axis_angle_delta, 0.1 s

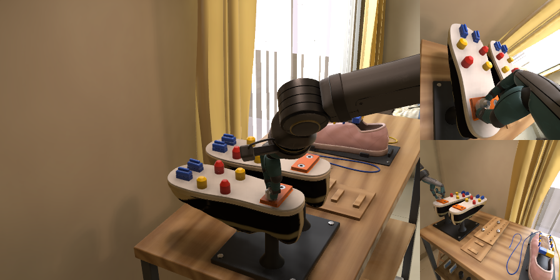R 480 226 182, 0 1 -100, 66 -75 0, 7, tips 14 26 104, 13 54 105, 6 37 53. Base. Camera 169 876 612, 50 -76 -42, -85 -53 -6

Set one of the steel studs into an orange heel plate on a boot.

position: -0.1 0.0 -0.1; rotation: 0.00 0.00 -1.00 35.5; gripper: 0.0; thumb: 0.2 1.6 -0.5; index: 0.3 -1.8 -0.7; middle: 0.0 0.0 0.0
base: 0.0 0.0 0.0
